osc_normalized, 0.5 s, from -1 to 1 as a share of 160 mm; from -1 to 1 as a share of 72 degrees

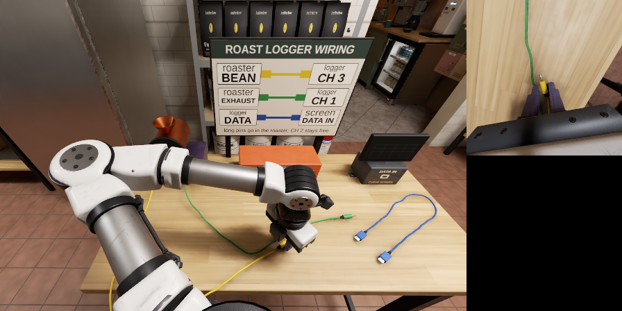R 507 -119 23, 4 -6 -100, -82 -57 0, 19. Base. Camera 254 3 527, 76 3 -65, 4 -100 0

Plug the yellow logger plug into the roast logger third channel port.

[-0.028, -0.018, -0.060, -0.002, 0.000, -0.004, 0.66, 0.000, 0.000, 0.000]
